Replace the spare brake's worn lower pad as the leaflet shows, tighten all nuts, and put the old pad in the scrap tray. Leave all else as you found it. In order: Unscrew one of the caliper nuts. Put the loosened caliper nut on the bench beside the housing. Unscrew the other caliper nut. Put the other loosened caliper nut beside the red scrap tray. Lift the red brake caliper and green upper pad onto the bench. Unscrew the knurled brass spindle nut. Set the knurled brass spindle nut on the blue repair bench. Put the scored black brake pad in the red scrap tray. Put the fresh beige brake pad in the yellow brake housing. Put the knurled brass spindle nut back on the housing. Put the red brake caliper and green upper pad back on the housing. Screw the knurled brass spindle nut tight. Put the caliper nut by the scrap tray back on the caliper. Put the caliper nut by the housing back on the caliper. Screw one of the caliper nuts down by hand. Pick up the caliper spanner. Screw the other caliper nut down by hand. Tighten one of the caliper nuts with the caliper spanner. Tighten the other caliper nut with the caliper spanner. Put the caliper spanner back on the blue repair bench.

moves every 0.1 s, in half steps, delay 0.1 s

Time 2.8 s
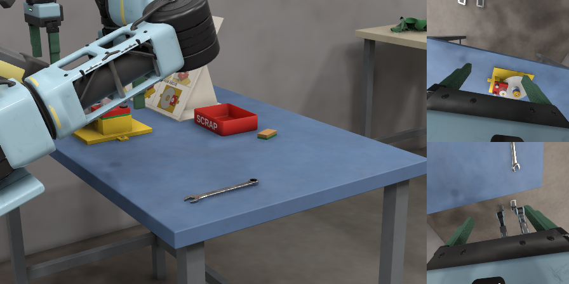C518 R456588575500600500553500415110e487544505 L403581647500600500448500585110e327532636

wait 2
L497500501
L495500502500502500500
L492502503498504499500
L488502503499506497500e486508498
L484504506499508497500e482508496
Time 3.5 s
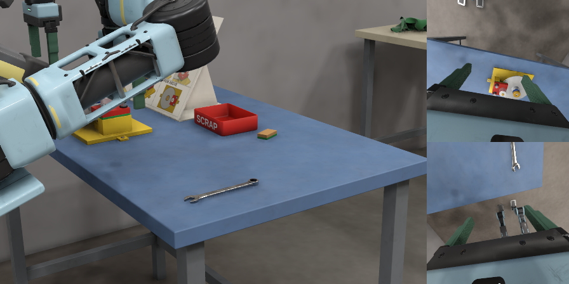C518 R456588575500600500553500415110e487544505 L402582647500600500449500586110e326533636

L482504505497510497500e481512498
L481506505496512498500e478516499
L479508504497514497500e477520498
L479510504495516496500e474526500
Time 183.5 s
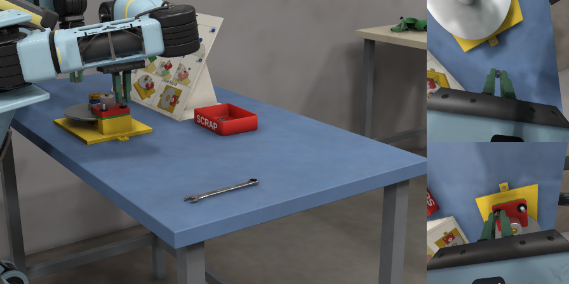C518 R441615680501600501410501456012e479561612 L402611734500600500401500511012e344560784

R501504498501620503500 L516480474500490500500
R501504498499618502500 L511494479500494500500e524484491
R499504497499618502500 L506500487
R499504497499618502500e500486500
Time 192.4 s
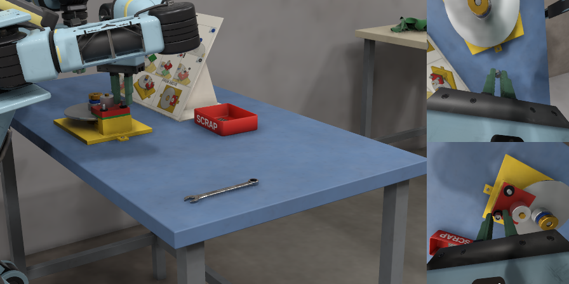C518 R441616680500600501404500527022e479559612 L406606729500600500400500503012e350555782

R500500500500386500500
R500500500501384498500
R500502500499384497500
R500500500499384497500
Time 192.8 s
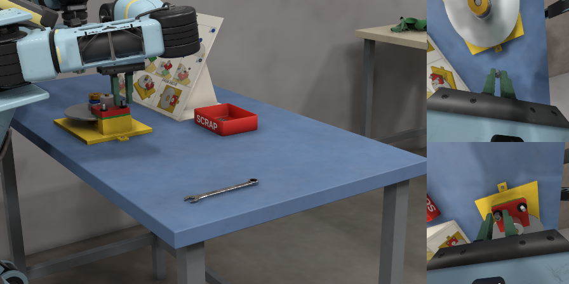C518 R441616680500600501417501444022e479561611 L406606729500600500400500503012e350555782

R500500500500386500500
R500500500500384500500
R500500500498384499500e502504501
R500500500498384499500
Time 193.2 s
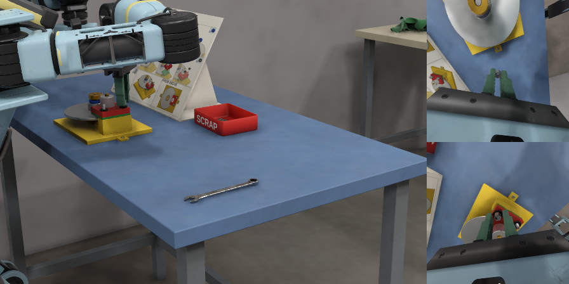C518 R441616680500600501489501401022e479564612 L406606729500600500400500503012e350555782

R500498500500384500500
R500498500500384500500e500504500
R500502500499386497500
R500500500499386497500
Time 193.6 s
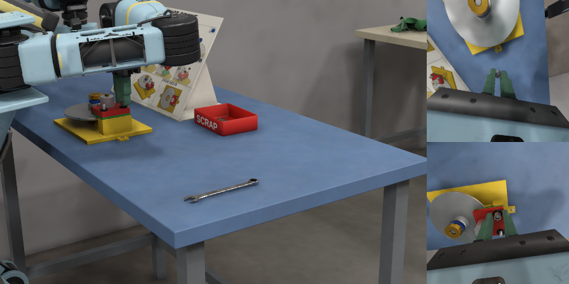C518 R441616679500600501569501427022e479565612 L406606729500600500400500503012e350555782

R500500500500392500500
R500500500500432500500
R500500500500476500500e500496500
hold
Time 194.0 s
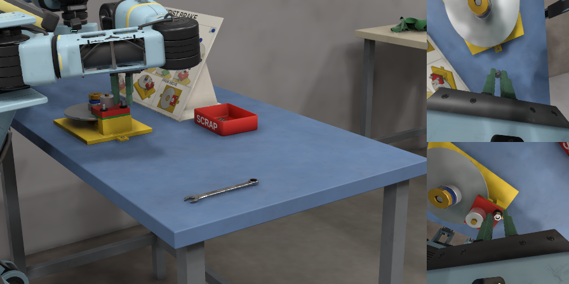C518 R441616679500600501598500481022e479567612 L406606729500600500400500503012e350555782

hold
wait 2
R500502500
hold
hold
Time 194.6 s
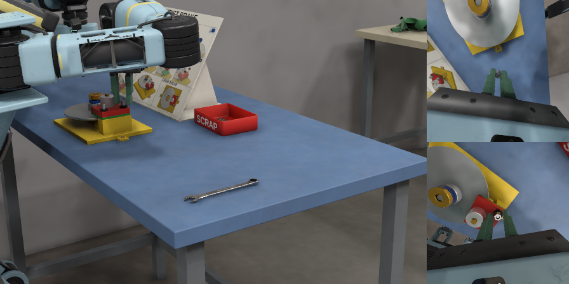C518 R441616680500600501598500481022e479566612 L406606729500600500400500503012e350555782

hold
R500500500500504500478
R500500500500516500500
R500500500500554500500
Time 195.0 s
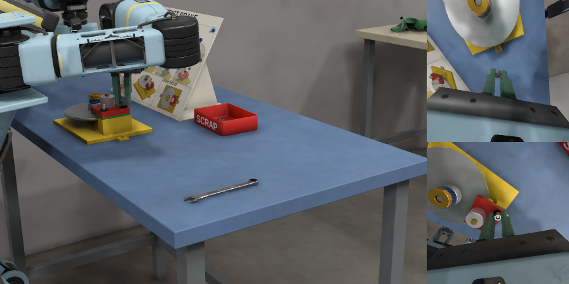C518 R441616679500600501598500478013e479567612 L406606729500600500400500503012e350555782

R499500502500592500500
R500500500500610500500e500492500
R500500500502616501500
R502500501501616503500e499492497
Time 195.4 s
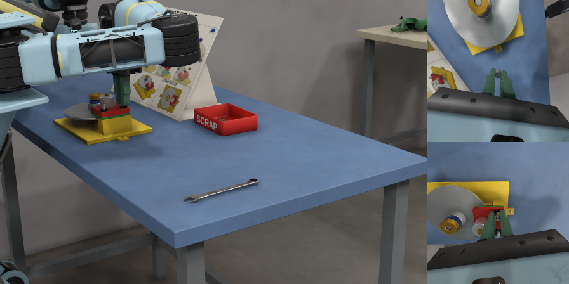C518 R441616680501600501563500422012e479566612 L405606729500600500400500503012e350555782

R502500501501616503500
R502500501502616501500
R502500501502616501500e499486497
R500500500502616501500
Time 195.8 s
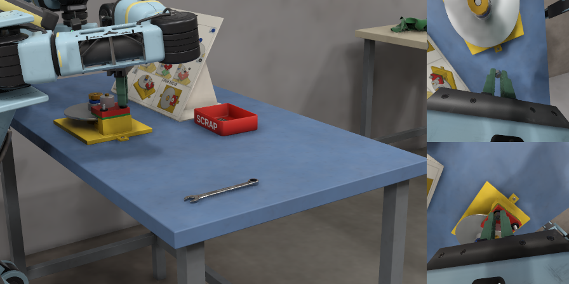C518 R441617680500600501481501402012e479564612 L405606729500600500400500503012e350555782

R500500500502616501500
R500500500502616501500
R501500498502614501500
R501500498502616501500e500488496
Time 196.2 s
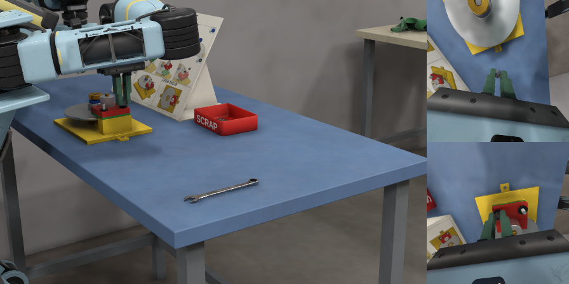C518 R441617680500600501413501451012e479562612 L406606729500600500400500503012e350555782

R501500498500616500500
R501500498500616500500
R501500498500616500500e498486499
R500500500500616500500
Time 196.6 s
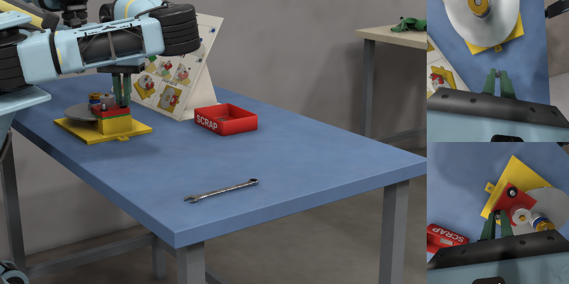C518 R441617680501600501406500535012e479560612 L405606729500600500400500503012e350555782

R500500500502616501500
R498500499502616501500e499488497
R498500499501616503500
R498500499501614503500
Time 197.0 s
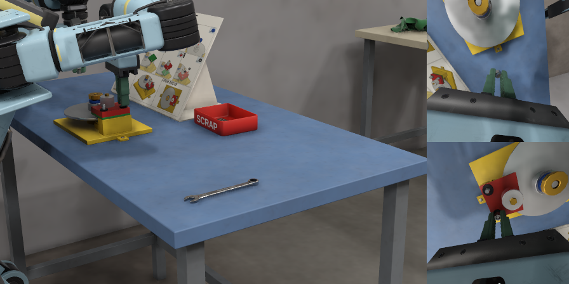C518 R441617680501600501477499597012e478557612 L406606729500600500400500503012e350555782

R498500499501616503500e496484498
R498500499501616503500
R500500500499608502500
R500500500500568500500
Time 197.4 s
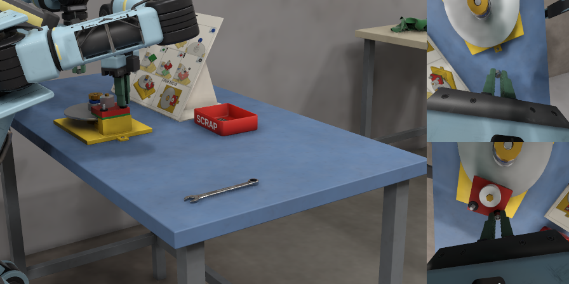C518 R441617680501600501549499587012e478554612 L405606729500600500400500503012e350556782

hold
hold
R500500500500500500500
R500500500500500500514
R500500500500496500510
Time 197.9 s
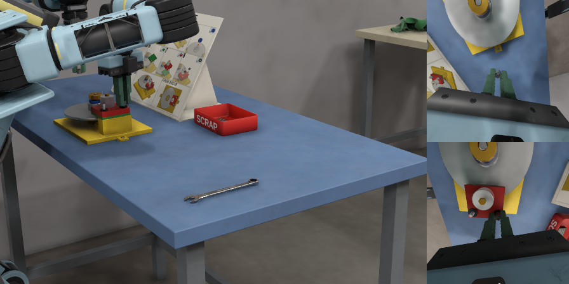C518 R441617680501600501566499576012e477554612 L406606729500600500400500503012e350555782

R500500500500484500500
R500500500500446500500
R500500500500408500500
R500500500500390500500e503510499
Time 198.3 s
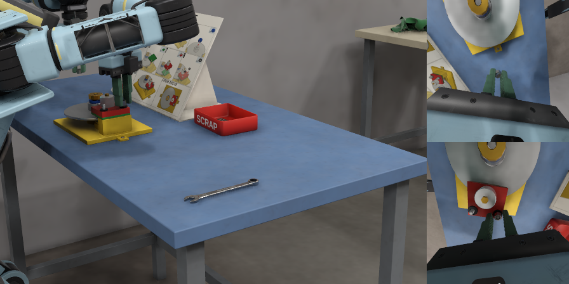C518 R441617680501600501550499586022e478555612 L405606729500600500400500503012e350555782

R500500500500384500500
R500500500501384498500
R500502500501384498500
R499500502500384500500e501508503
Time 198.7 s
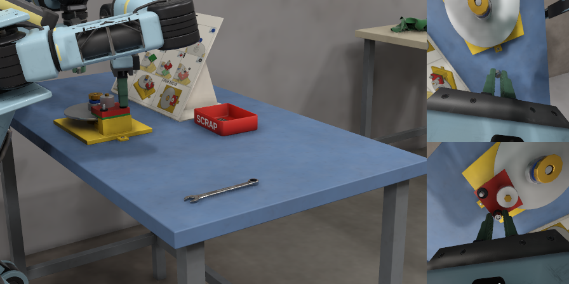C518 R441617680500600501469499595022e478558611 L406606729500600500400500503012e350555782

R500500500498386499500
R500500500499384497500
R500498500501384498500
R500500500500384500500e499506502
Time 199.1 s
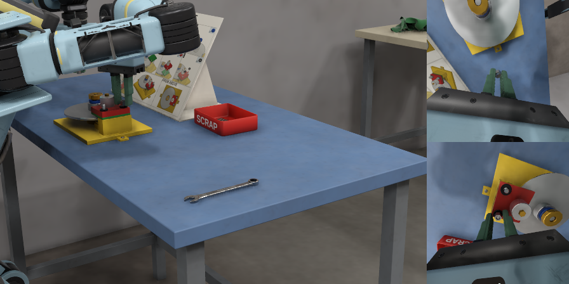C518 R441617680501600501407500538022e479560612 L405606729500600500400500503012e350556782

R500500500500384500500
R500500500500384500500
R500504500498386499500
R500500500501384498500e498502504
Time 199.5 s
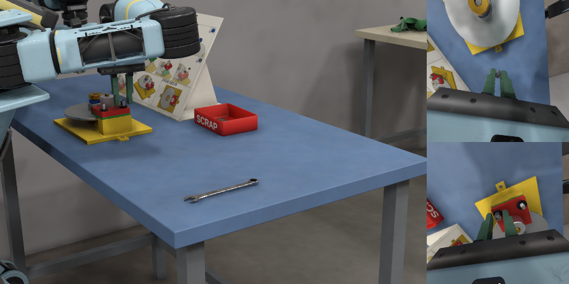C518 R441617680500600501411500454022e479562612 L406606729500600500400500503012e350555782

R500500500501384498500
R500498500500384500500
R500500500498384499500
R500500500498384499500
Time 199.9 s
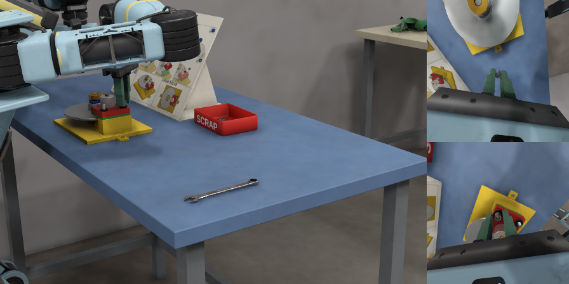C518 R441617680500600501478501402022e479564612 L405606729500600500400500503012e350555782

R500500500500384500500e500504500
R500500500501384498500
R500500500501384498500
R500500500498384499500
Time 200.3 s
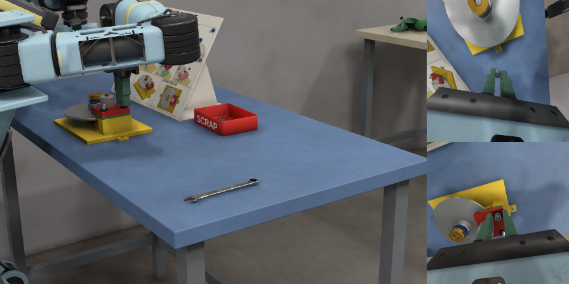C518 R441617680500600501560501420022e479565612 L406606729500600500400500503012e350555782

R500500500498392499500
R500500500500432500500
hold
hold
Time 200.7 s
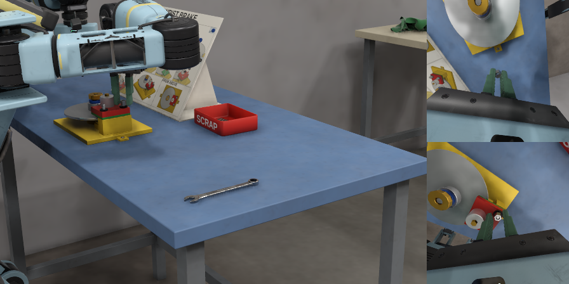C518 R441617680500600501598500481022e479567612 L406606729500600500400500503012e350555782

hold
R500500500500504500478
R500500500500514500500e499492502
R500500500500554500500
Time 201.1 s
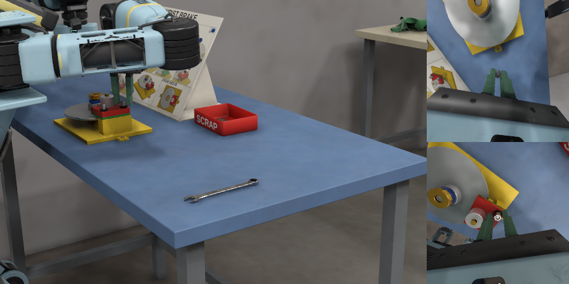C518 R441617680500600501598500480021e479567612 L406606729500600500400500503012e350555782

R500500500500594500500
R500500500500612500500
R500500500500616500500e500490500
R500500500500616500500
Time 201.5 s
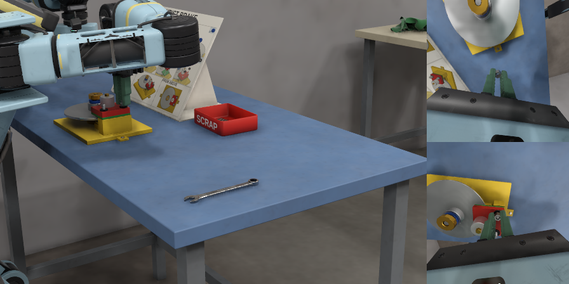C518 R441617680500600501570500429012e479566612 L406606729500600500400500503012e350555782

R500500500502616501500
R500500500502616501500e499490497
R500500500501616503500
R500500500501616503500
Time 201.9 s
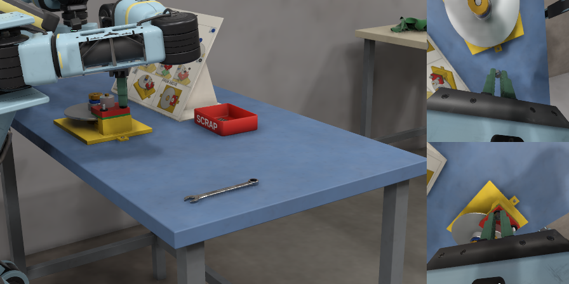C518 R441617680501600501491501400012e479564612 L406606729500600500400500503012e350555782

R500500500502616501500e498488499
R500500500502616501500
R500500500502616501500
R500500500502616501500e499490497
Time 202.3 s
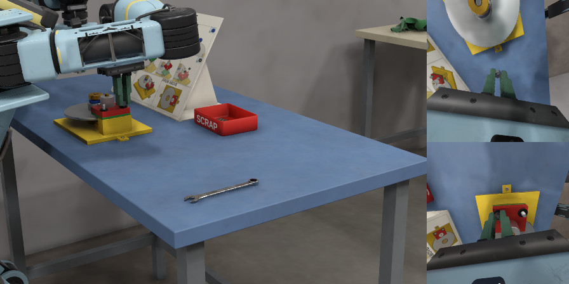C518 R441617680500600501418501442012e479562612 L406606729500600500400500503012e350554782

R500500500502616501500
R500500500502616501500
R500500500502616501500e500490500
R500500500502616501500
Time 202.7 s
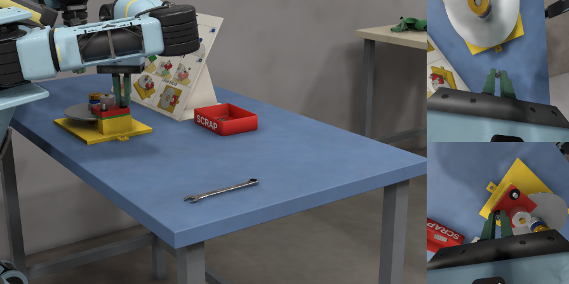C518 R441617680500600501403500525012e479560612 L406606729500600500400500503012e350554782

R500500500500616500500
R500502500502614501500
R500502500502614501500e498486499
R500502500501614503500
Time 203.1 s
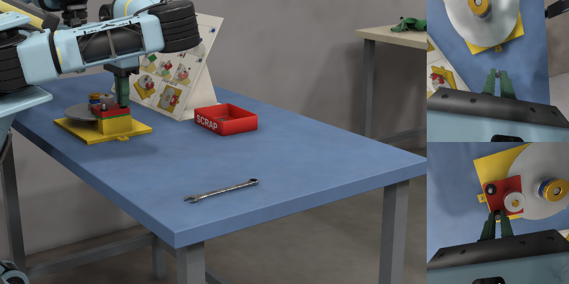C518 R441617680501600501466499594012e478557612 L405606729500600500400500503012e350555782

R500502500501616503500
R500500500501616503500e498488499
R500500500500608500500
R500500500500568500500
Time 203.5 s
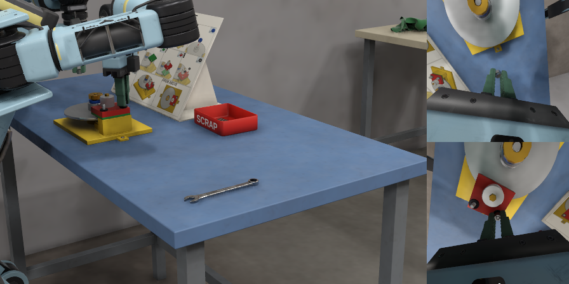C518 R441617680501600501541499591012e478555612 L406606729500600500400500503012e350555782

hold
hold
hold
R500500500500496500515
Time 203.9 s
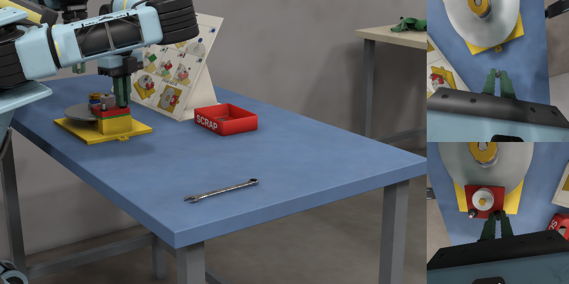C518 R441617680501600501566499575012e478554612 L406606729500600500400500503012e350554782

R500500500500486500510
R500500500500446500500
R500500500500406500500
R500500500500388500500
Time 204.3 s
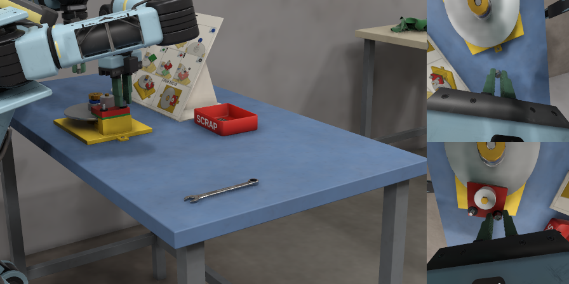C518 R441617680501600501551499586022e478555612 L406606729500600500400500503012e350554782

R500500500500386500500e503506499
R500500500500384500500
R500500500501384498500
R500498500501384498500
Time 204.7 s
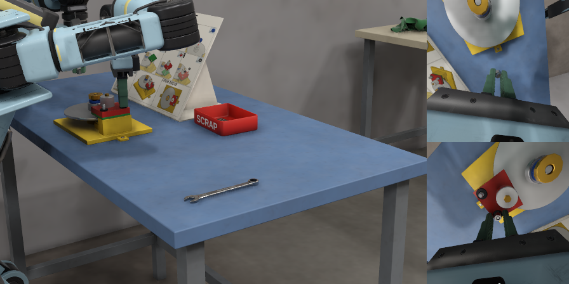C518 R441617680500600501469499595022e478558612 L405606729500600500400500503012e350555782

R500502500499386497500e500506500
R500502500498384499500
R500500500500384500500
R498504499500384500500
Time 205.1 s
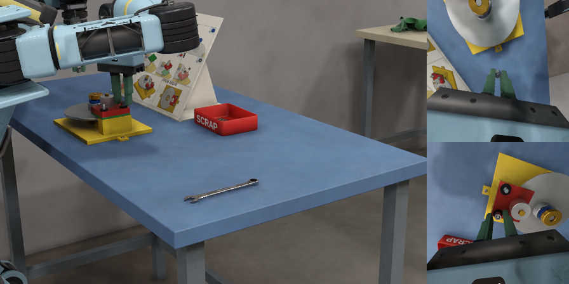C518 R441616680501600501408500538022e478559612 L406605729500600500400500503012e350553782

R502498501501384498500
R500500500499384497500
R500500500498384499500e502502501
R500500500500382500500
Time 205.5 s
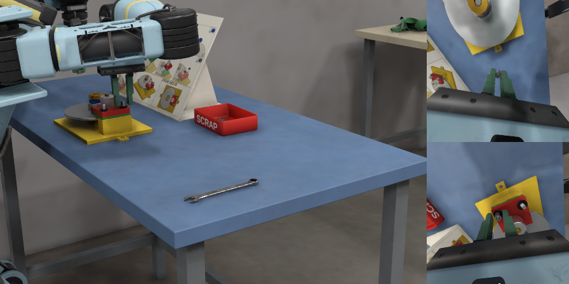C518 R441617680501600501417501445022e479562612 L406606729500600500400500503012e350554782

R500498500500386500500
R500498500500384500500
R500502500498384499500e499502502
R500500500499384497500
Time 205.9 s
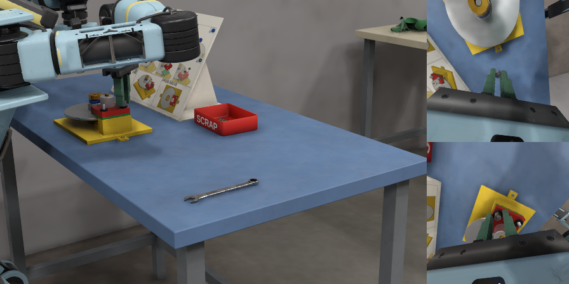C518 R441617680500600501478501403022e479564612 L406606729500600500400500503012e350554782

R500500500501386498500
R500502500500384500500
R500500500498386499500
R500500500498386499500
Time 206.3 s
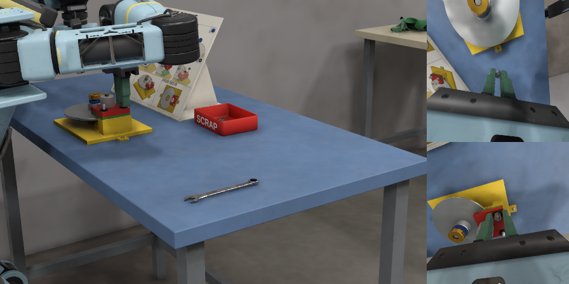C518 R441617680500600501560501420022e479565612 L406606729500600500400500503012e350554782

R500500500500392500500e500500500
R500500500500432500500
R500500500500476500500
hold
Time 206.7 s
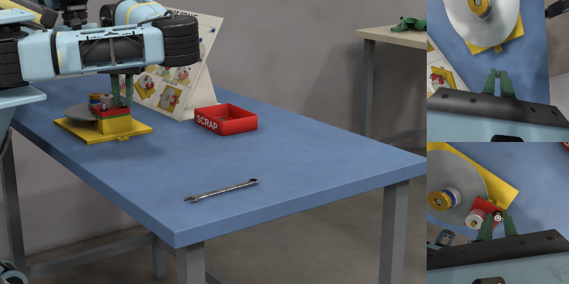C518 R441617680500600501598500479022e479566612 L406606729500600500400500503012e350554782

R500500500500500500500
R500500500500500500478
hold
hold
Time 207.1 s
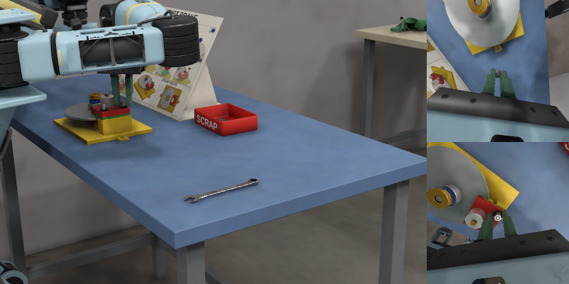C518 R441617680500600501598500481014e479566612 L406606729500600500400500503012e350554782

hold
R500500500500508500500
R500500500500546500500
R500500500500586500500
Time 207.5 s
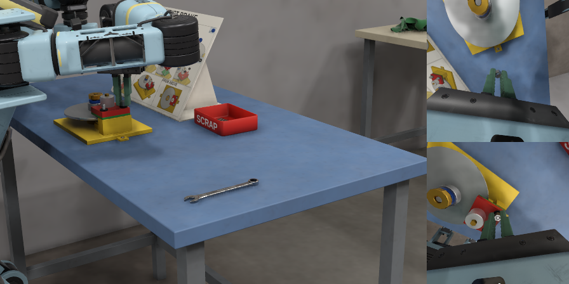C518 R441617680500600501598500478012e479566612 L406606729500600500400500503012e350554782

R500500500500606500500
R500500500500610500500e500490500
R500500500500610500500
R500500500502610501500
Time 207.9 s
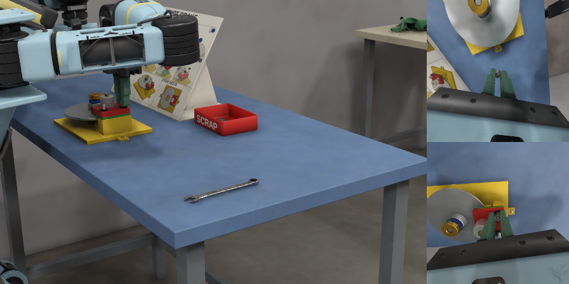C518 R441617680501600501559500419012e479565612 L406606729500600500400500503012e350554782

R500500500502610501500e499490497
R500500500502610501500
R500500500502612501500
R500500500502610501500
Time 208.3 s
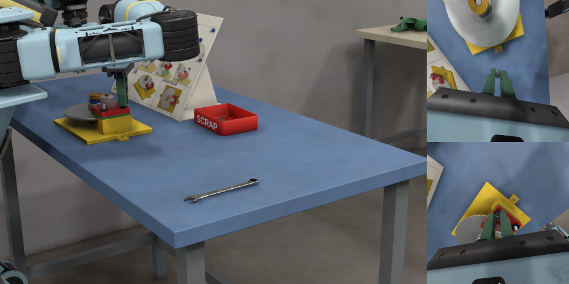C518 R441617680501600501481501402012e479563612 L406606729500600500400500503012e350554782

R500500500502610501500e501494498
R500500500502610501500
R500500500502610501500e499488497
R500500500502610501500
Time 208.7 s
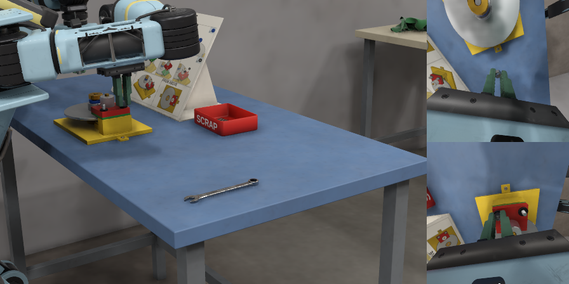C518 R441617680501600500415501448012e479562612 L405606729500600500400500503012e350555782

R500500500502610501500
R500500500502612501500
R500500500502610501500e498488499
R500500500502610501500
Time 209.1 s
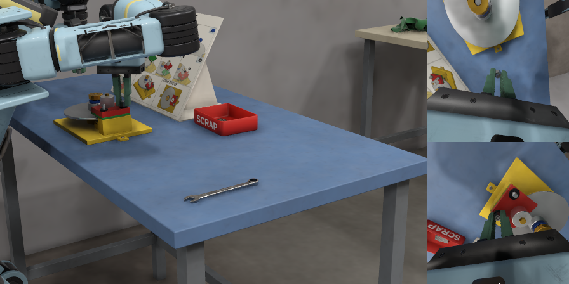C518 R441617680500600500407500537012e478560612 L406606729500600500400500503012e350554782

R500500500502612501500
R500500500502606501500
R500500500500584500500e500492500
R500500500500556500500
